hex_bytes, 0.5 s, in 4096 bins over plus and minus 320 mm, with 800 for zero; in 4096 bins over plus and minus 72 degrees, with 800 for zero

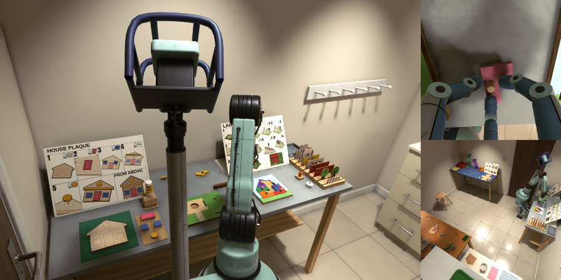R 203 861 1039, 0 100 0, 99 0 -16, 26, tips 0 -21 147, 18 10 147, -18 10 147. Base. Camera 893, 3 47 88, 100 -6 0

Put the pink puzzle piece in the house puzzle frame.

80180081D800800800E1F8008268007E67F38058177F2802800800800
